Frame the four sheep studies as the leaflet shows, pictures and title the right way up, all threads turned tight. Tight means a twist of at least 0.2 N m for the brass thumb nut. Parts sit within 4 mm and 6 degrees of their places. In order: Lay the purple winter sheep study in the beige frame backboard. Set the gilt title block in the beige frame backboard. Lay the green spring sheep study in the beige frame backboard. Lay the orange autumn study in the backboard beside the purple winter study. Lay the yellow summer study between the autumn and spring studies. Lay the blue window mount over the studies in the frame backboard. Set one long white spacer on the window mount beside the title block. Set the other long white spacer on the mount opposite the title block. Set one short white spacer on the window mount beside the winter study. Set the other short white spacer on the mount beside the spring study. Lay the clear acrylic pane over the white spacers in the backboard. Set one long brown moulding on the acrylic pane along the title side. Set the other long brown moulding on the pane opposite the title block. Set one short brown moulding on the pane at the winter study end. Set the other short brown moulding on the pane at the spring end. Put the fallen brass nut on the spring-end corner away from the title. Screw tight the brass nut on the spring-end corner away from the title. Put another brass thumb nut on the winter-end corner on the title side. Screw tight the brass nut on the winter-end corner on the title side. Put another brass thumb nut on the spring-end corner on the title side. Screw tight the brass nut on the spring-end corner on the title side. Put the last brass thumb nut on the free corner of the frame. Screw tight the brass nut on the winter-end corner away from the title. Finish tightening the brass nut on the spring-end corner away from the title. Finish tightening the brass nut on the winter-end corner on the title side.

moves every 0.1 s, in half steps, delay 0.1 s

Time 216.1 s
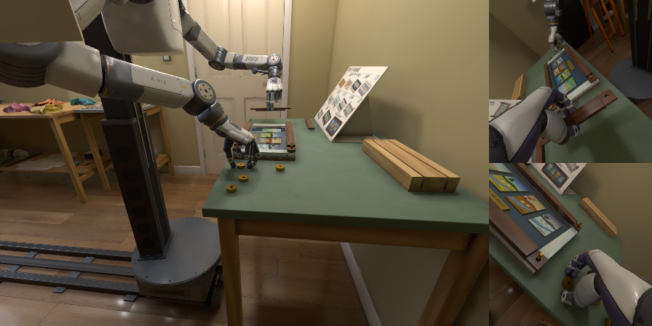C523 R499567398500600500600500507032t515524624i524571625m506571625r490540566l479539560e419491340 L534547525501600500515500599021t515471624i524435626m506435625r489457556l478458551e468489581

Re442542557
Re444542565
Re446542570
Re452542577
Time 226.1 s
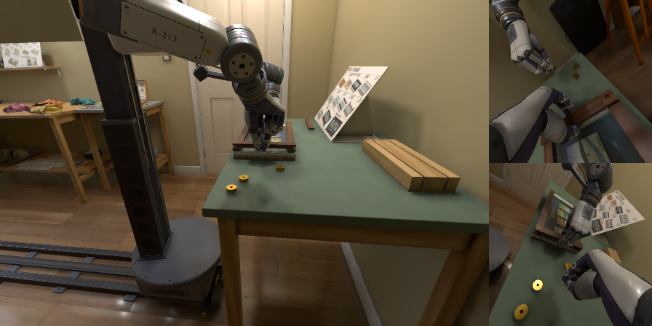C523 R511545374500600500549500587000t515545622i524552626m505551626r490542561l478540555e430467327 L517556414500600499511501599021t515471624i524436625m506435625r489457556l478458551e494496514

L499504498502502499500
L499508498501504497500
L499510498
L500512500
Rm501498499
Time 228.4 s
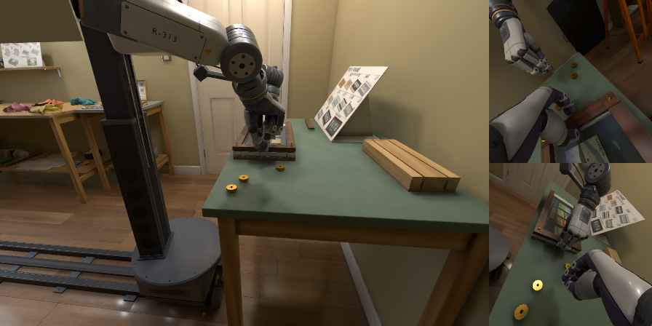C523 R511545374500600500549500587000t515545622i525551625m505551625r490542561l478540555e430467327 L516558413501600499513501599032t515478624i524432625m506431625r490458557l478459552e493497512

L502500508
L501500506t500496500
L500498504
Lt500500501
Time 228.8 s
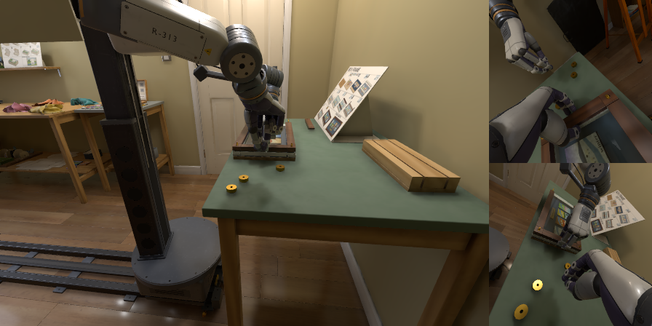C523 R511545374500600500549500587000t515545622i525551625m505551625r490542561l478540555e430467327 L517558414501600499513501599028t516474623i524432625m506431625r490458557l478459552e493497513

Lt500502500
hold
Li500499500r500501502l501501502
Lt500501500m500499500r500501506l501501505
Lt500502500i500498500m500498500l501501505
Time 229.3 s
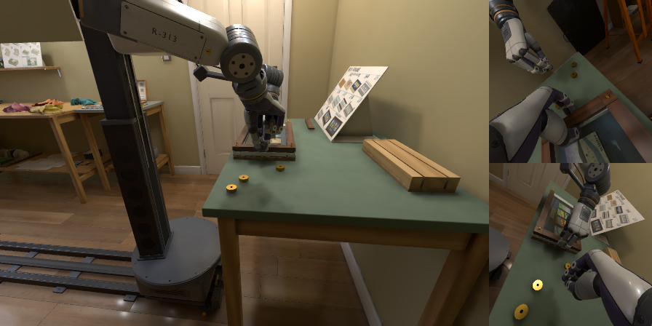C523 R511545374500600500549500587000t515545622i525551625m505551625r490542561l478540555e430467327 L517558414501600499513501599029t515475624i524431625m506431625r490459558l478460553e493497513

Rm501498500
Lr500501503l500500502
Lr500500502l500500502
L500496500r500500502
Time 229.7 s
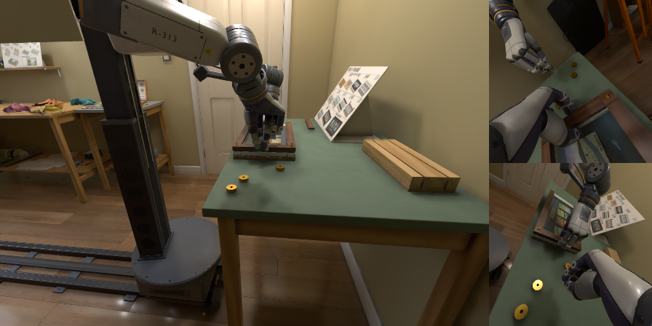C523 R511545374500600500549500587000t515545622i525551625m506551626r490542561l478540555e430467327 L517558414501600499513501599032t515477624i524430625m506430625r490460564l478461558e493497513

L500474500
L505452504500498500500r500500501l501500501e522474516
L516448528500488500500e525470539
Rm499499499 L533462555500478500500e516480562
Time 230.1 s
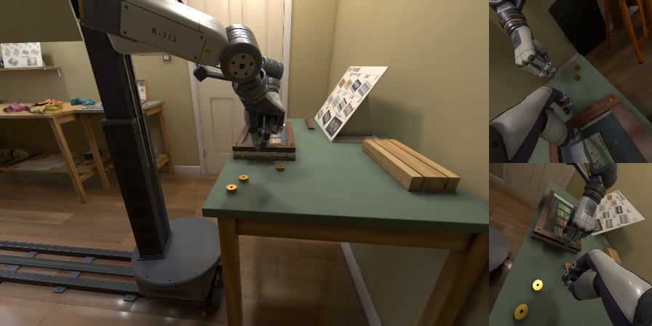C523 R511545374500600500549500587000t515545622i525551625m506551626r490542561l478540555e430467327 L518551415502600499512501599032t515477624i524430625m506429625r490460566l479461559e496494515

Ri499498499 L547480577501468502500
L552494588499462503500
L555500593500460500500
L555502593500462500500
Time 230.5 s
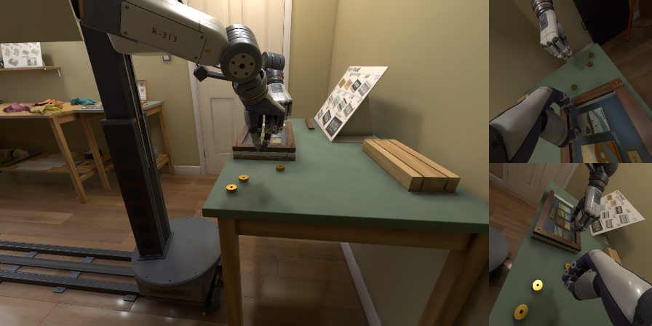C523 R511545374500600500549500587000t515545622i524551625m505551626r490542561l478540555e430467327 L528547432501600499487501599032t515477624i524430625m506429625r490460566l479461559e497492530

L556502590500462500500
L556502590500460500500
L557502592500460500500
L555502593501462502500
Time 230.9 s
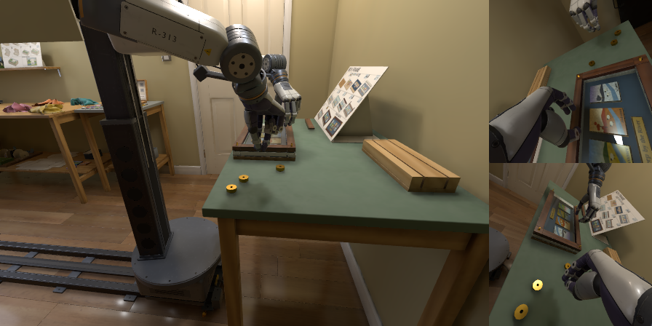C523 R511545374500600500549500587000t515545622i524551625m505551626r490542561l478540555e430467327 L540548451501600499459501591032t515477624i524430625m506429625r490460566l479461559e493492545

L557502592501462502500
L557502592500462500500e484490544
L557502592500460500500
L557500592500460500500
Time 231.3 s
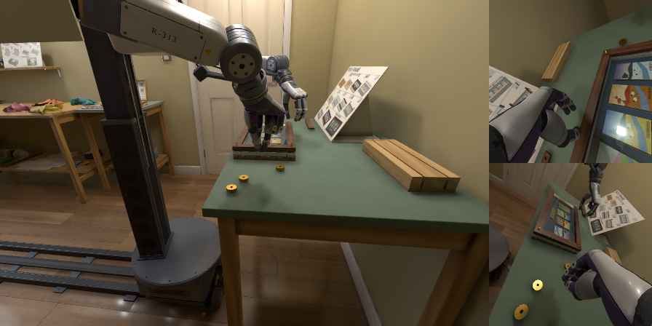C523 R511545374500600500549500587000t515545622i524551625m505551626r490542561l478540555e430467327 L552548471500600500435501576032t515477624i524430625m506429625r490460566l479461559e489491555

L553500590500462500500
L554500591502462499500
L557502592502460499500
L556502590500460500500
